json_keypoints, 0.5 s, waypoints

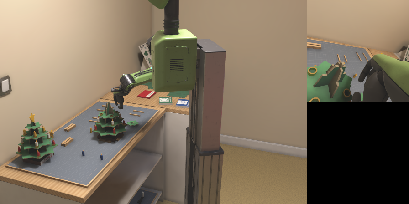R 275 -402 183, 5 -6 -100, 28 -96 7, 14, tips 17 26 106, 18 67 108, 7 44 74, -10 40 66. Base. Camera 325 1392 949, -13 -92 -38, -99 14 -1
{"arm": {"points": [269.6, -395.2, 302.5, 270.5, -386.0, 181.6, 280.0, -418.5, 184.0], "thumb": [16.9, 26.4, 106.3], "index": [17.6, 67.0, 107.6], "middle": [6.5, 43.7, 73.9], "ring": [-9.9, 39.9, 65.8]}, "base": [0.0, 0.0, 0.000]}

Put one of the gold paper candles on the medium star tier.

{"arm": {"points": [300.4, -483.3, 289.7, 287.2, -497.4, 170.1, 293.9, -529.6, 177.9], "thumb": [17.4, 26.1, 106.9], "index": [17.7, 66.9, 107.5], "middle": [6.5, 43.7, 73.2], "ring": [-9.9, 40.3, 65.3]}, "base": [0.1, 0.0, 0.000]}
